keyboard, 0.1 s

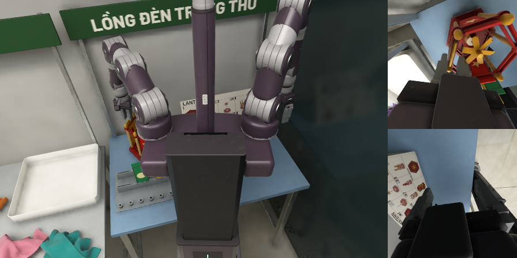R 333 761 886, 0 100 0, 34 0 -94, 94. L -401 929 1088, 1 100 -1, 97 -1 -26, 24. Base. Camera 1140, -3 69 72, 100 5 0

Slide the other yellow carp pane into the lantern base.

L> r4 s19 q6 z6
